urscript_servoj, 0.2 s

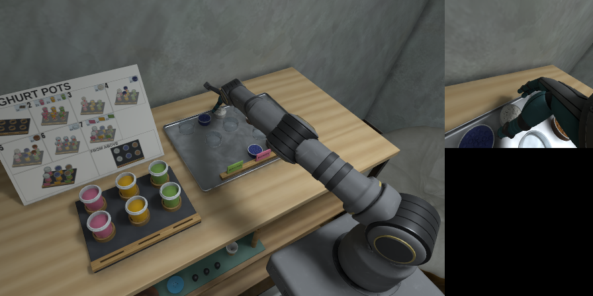R joints -23 74 -44 50 24 27 71, 744 8 63, 40 25 -88, 54 -84 0, 74, tips 13 -4 105, 18 83 105, 3 82 105. Torso joints 541. Base. Camera 6 435 738, 58 -36 -73, -48 -88 5
servoj([-0.4079, 1.2930, -0.7760, 0.8776, 0.4196, 0.4678, 1.2429])
rq_move(21)
set_thumb([0.013, -0.004, 0.105])
set_index([0.018, 0.083, 0.105])
set_middle([0.003, 0.082, 0.105])
set_torso([0.541])
set_base([0.000, 0.000, 0.0000])

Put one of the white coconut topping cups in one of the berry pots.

servoj([-0.3812, 1.3634, -0.7902, 0.8027, 0.4206, 0.4755, 1.2833])
